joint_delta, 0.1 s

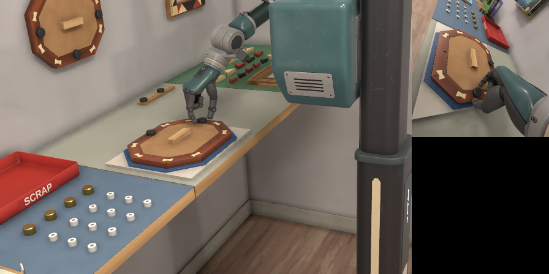R joints 101 60 -119 129 72 -33 15, 414 -73 44, 1 3 -100, 49 87 3, 20, tips 15 22 124, 15 72 125, 7 43 70, -10 40 61, -22 40 55. Torso joints 676. Base. Camera -379 1159 577, 50 -78 -38, -86 -50 -9

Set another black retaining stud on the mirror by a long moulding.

R501501500502500499501501t500500500i500500500m499501504r500500502l501500502 B500500500
